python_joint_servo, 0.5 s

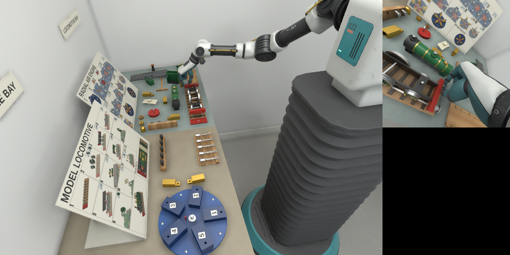R joints 21 42 65 51 -57 -19, 503 -554 902, 0 1 -100, 100 -1 0, 2, tips 15 33 124, 16 57 126, 7 45 64, -10 42 57, -22 41 52. Torso joints 449. Base. Camera 558 527 1553, -4 -74 -67, -99 12 -8
arm.servo_j([0.375, 0.734, 1.132, 0.882, -0.987, -0.335])
arm.gripper.move(0.002)
arm.move_thumb(0.015, 0.033, 0.124)
arm.move_index(0.016, 0.057, 0.126)
arm.move_middle(0.007, 0.045, 0.064)
arm.move_ring(-0.010, 0.042, 0.057)
arm.move_little(-0.022, 0.041, 0.052)
torso.move(0.449)
base.move(0.000, 0.000, 0.000)

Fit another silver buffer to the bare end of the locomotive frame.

arm.gripper.move(0.012)
arm.move_thumb(0.015, 0.028, 0.124)
arm.move_index(0.015, 0.065, 0.125)
arm.move_middle(0.007, 0.044, 0.069)
arm.move_ring(-0.010, 0.041, 0.060)
arm.move_little(-0.022, 0.040, 0.055)
